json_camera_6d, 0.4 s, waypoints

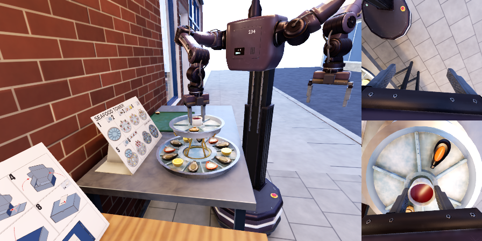R 76 -5 879, 5 94 33, 94 -15 30, 52. L 597 -78 764, 5 94 33, 69 20 -69, 110. Base. Camera 482, -5 -94 -33
{"right": {"position": [0.076, -0.005, 0.879], "rotation": [-0.333, -0.293, 0.896, 0.942, -0.154, 0.299], "gripper": 0.052}, "left": {"position": [0.597, -0.078, 0.764], "rotation": [0.718, -0.262, 0.645, 0.695, 0.203, -0.690], "gripper": 0.110}, "base": [0.000, 0.000, 0.000]}

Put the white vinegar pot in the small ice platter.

{"right": {"position": [0.076, 0.002, 0.882], "rotation": [-0.333, -0.294, 0.896, 0.942, -0.147, 0.302], "gripper": 0.067}, "left": {"position": [0.598, -0.078, 0.764], "rotation": [0.717, -0.262, 0.646, 0.695, 0.205, -0.689], "gripper": 0.110}, "base": [0.000, 0.000, 0.000]}
